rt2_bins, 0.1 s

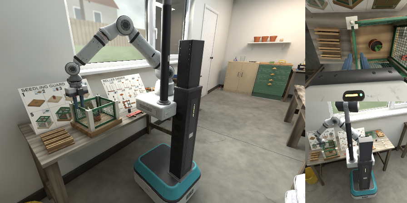R 236 558 888, 0 1 -100, 20 -98 -1, 24. Base. Camera -638 767 1209, 69 -64 -35, -68 -73 0

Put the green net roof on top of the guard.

0 132 119 147 128 128 128 147 128 128 128
